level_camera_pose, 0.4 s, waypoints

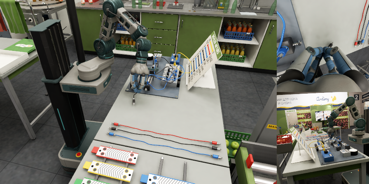R -8 668 951, -13 92 -37, -88 -28 -38, 1, tips 0 -10 160, 11 0 161, 0 10 161, -10 0 161. Base. Camera 1584, 0 59 81, 100 1 0
R498667488487592463412472462001t500500500i500500500m500500500r500500500 B500500500

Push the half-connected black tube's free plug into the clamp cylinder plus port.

R497672484485589457412468464000t500517491i477500487m500477487r523500487
